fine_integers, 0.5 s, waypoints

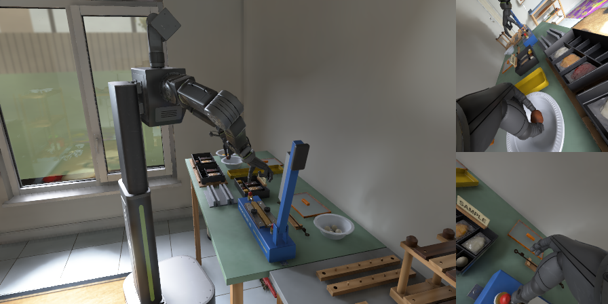R 344 -359 142, 0 0 -100, 94 -34 0, 74, tips 13 -4 105, 20 83 106, 6 83 105, -9 34 55, -18 33 50. L 479 153 68, 1 0 -100, 1 100 0, 13, tips 12 -21 105, 12 -55 106, 5 -37 59, -8 -34 52, -18 -33 47. Base. Camera -322 -1288 652, 46 83 -32, 87 -49 -2
34446,-35900,14192,-25688,-18042,22,7450,1301,-399,10474,2046,8317,10557,557,8306,10521,-865,3389,5519,-1829,3294,4977,47948,15330,6833,209,31330,38,1280,1211,-2051,10466,1246,-5479,10563,543,-3704,5904,-793,-3402,5242,-1804,-3275,4737,0,0,0

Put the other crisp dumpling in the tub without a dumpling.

34395,-35857,14239,-25698,-18046,19,7444,1307,-390,10477,2041,8312,10559,554,8323,10520,-876,3397,5436,-1812,3299,4983,32532,20845,10306,2,31408,-30,0,1246,-2615,10373,1271,-4940,10442,534,-3698,5944,-799,-3410,5274,-1787,-3272,4769,-8,-7,0
